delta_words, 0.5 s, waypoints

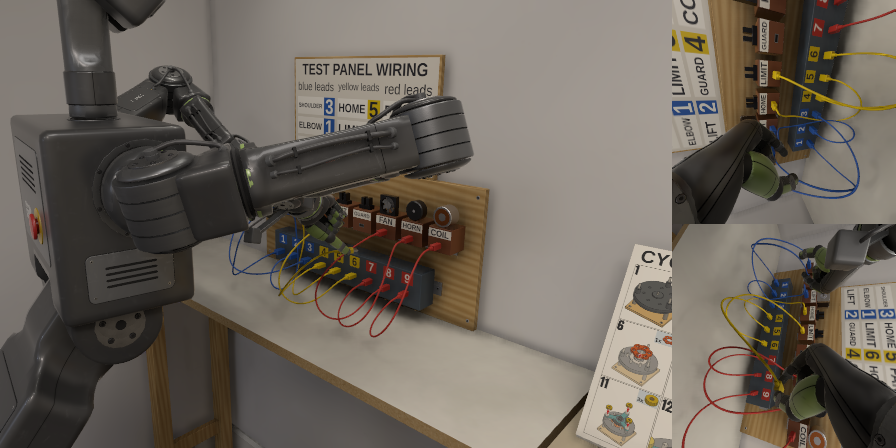R 17 321 988, 67 72 18, -24 -2 97, 3, tips 14 35 123, 16 61 125, 7 45 63, -11 43 56, -22 41 51. L -166 312 1194, -36 72 60, -86 0 -51, 16, tips 15 -25 125, 15 -69 126, 6 -43 74, -10 -41 66, -21 -39 60. Base. Camera 509, 0 27 96, 100 -1 0

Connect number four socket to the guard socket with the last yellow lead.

R right 10 up 17 away 90 tipaway 1 ccw 22 tipleft 1 close 3t502513496i502486495m500500501r500500500l501500500 L right 1 down 1 away 1t500500500i500500500m500500500r500500499l500500500 B500500500
